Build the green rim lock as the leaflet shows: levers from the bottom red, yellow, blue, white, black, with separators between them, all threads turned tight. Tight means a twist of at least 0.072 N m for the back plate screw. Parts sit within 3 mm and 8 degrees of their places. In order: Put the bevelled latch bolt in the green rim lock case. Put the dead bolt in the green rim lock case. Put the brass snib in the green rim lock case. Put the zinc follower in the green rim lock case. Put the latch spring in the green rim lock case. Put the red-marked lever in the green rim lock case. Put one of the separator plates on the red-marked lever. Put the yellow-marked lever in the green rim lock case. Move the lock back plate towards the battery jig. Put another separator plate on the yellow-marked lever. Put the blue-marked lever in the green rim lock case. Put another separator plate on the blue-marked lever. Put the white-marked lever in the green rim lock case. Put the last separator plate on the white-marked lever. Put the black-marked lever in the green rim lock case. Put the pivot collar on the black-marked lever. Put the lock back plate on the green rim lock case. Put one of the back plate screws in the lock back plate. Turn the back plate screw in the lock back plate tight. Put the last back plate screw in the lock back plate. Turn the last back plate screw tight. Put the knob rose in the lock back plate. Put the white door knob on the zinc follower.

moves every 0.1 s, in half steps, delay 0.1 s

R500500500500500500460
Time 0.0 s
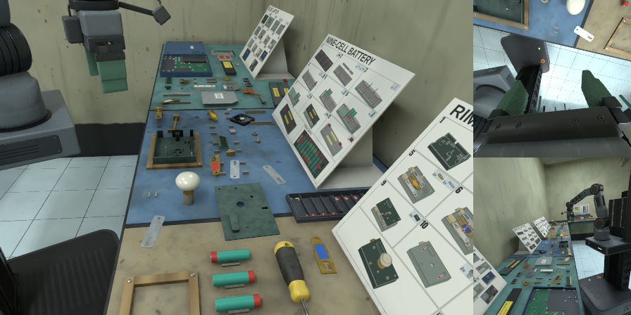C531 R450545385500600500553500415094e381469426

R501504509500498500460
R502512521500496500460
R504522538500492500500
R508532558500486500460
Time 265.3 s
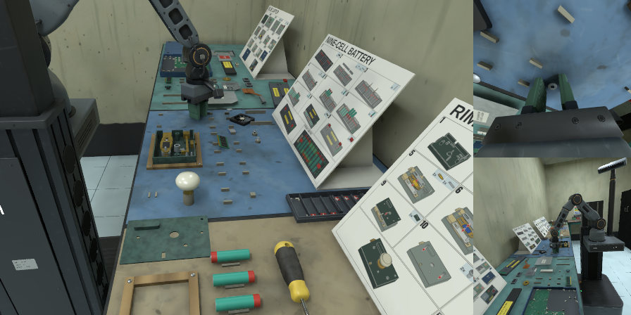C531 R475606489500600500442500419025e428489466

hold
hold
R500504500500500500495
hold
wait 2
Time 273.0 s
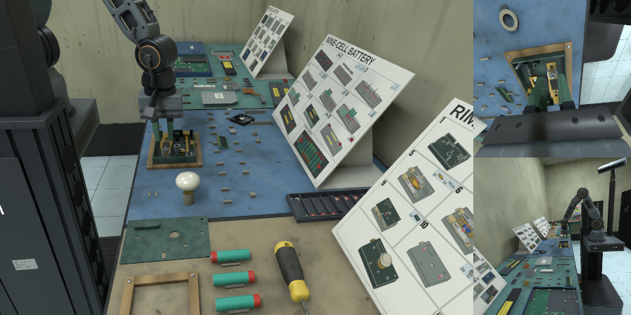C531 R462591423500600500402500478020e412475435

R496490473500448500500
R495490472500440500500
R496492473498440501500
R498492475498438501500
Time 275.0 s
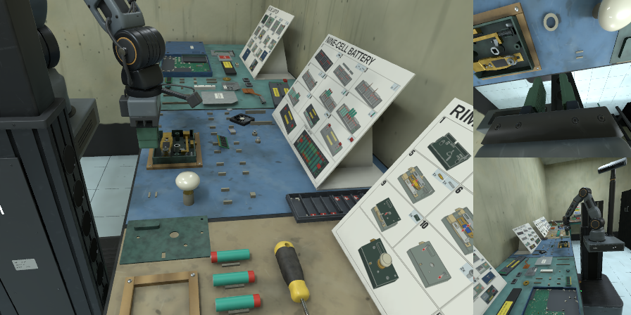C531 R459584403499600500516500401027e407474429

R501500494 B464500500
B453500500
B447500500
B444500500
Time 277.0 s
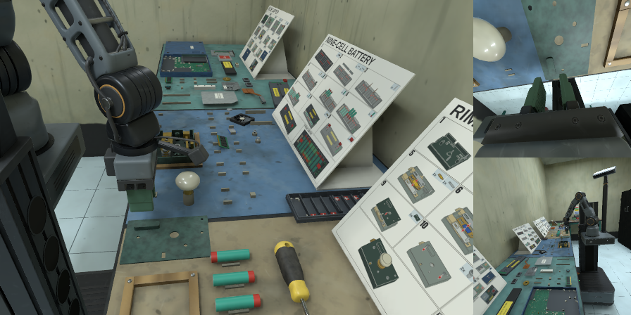C531 R466592361499600500516500401027e418476384

R499510503
R500502500500500500500
R500500500
hold
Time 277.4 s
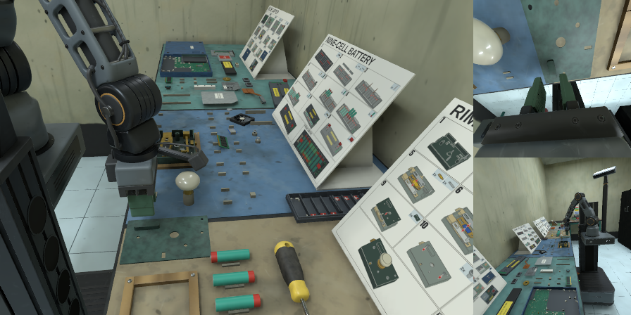C531 R466594361500600500516500401027e420477383

hold
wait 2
R500510500
R498522501
R498530501
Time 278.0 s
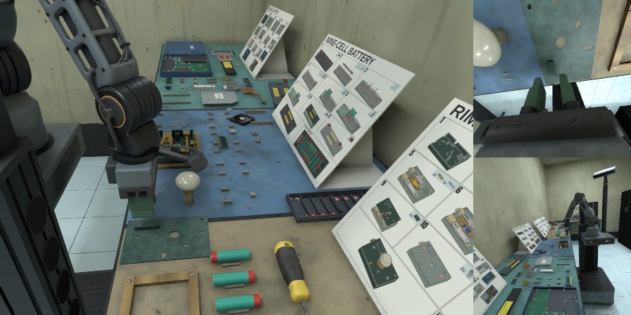C531 R466596362500600500516500401027e421477383

R498530501
R500528500
R500524500
R500520500
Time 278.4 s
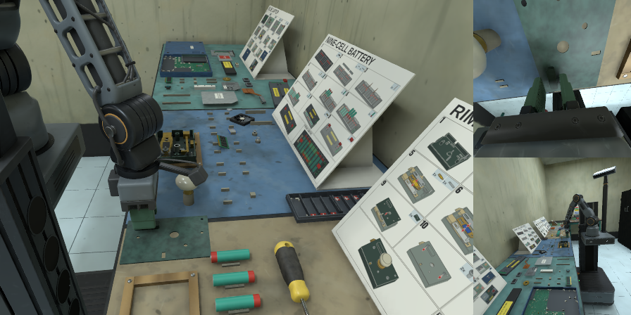C531 R466602362500600500516500401027e425480381

R500516500
R500510500
hold
hold
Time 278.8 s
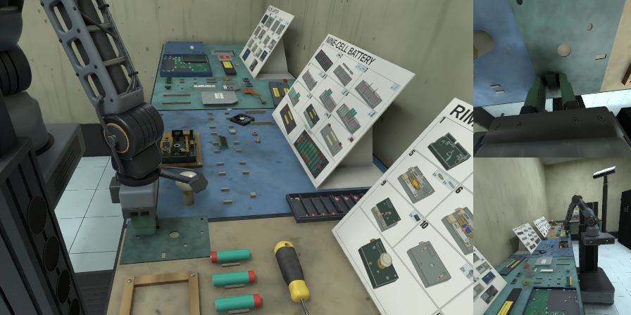C531 R466605362500600500516500401027e428482380

R500500500500500500473
hold
hold
hold
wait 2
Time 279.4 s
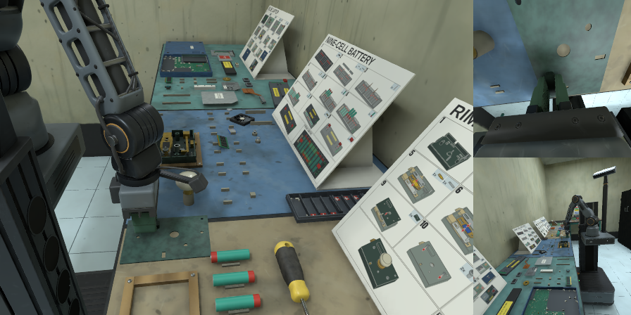C531 R466605362500600500516500401014e428482379

hold
hold
R500484500
R500468500
R500456500499504498500
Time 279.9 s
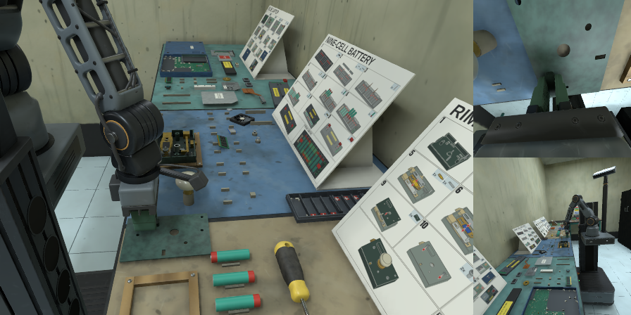C531 R466603362500600500516500401013e427482380

R500446500499508498500
R501424504500518500500
R503406515500528500500
R509410545500538500500
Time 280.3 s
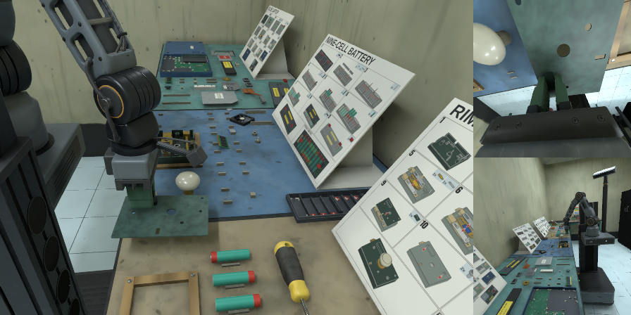C531 R466589362500600500506500400013e418476384

R517428578500546500500
R522460604500552500500
R523486615502556499500
R524498621502560499500
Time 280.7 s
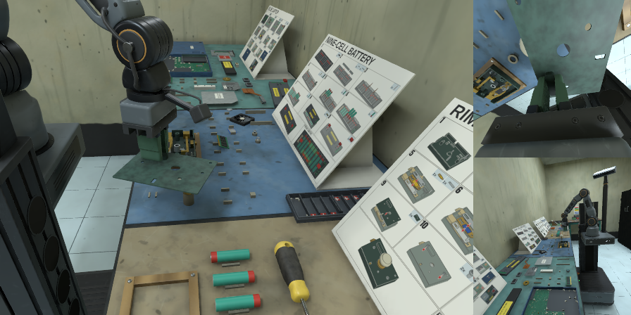C531 R469576381500600499470499405013e408471394

R524500621502562499500
R523500620502562499500
R523500620503562501500
R524500621503560501500
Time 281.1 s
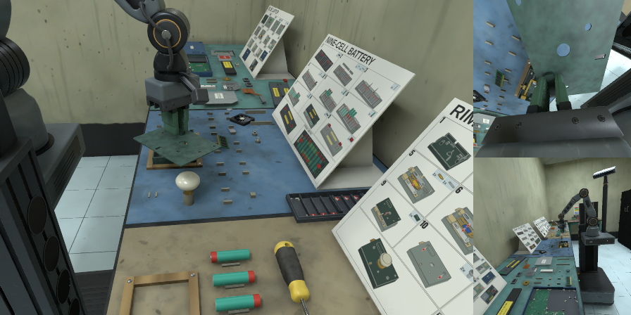C531 R474576407500600500430500429013e410471400

R524504621502556499500
R523524615502552499500
R520548600502548499500
R514570568500540500500
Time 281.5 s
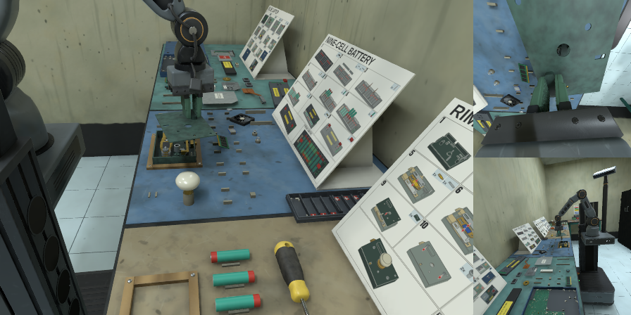C531 R479579432500600501407500464013e417474409

R506578534500530500500
R501562512502518499500
R499538503500510500500
R499518498
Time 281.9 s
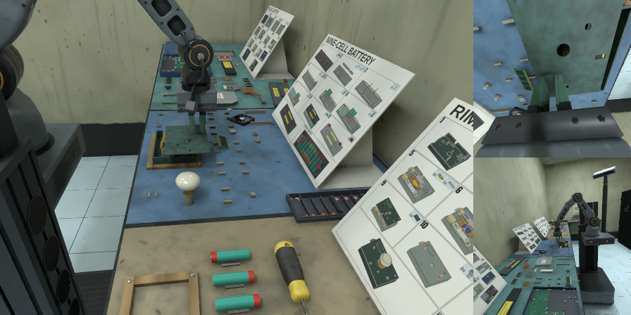C531 R481594439500600501402500482013e427481416

hold
hold
hold
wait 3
R490498510
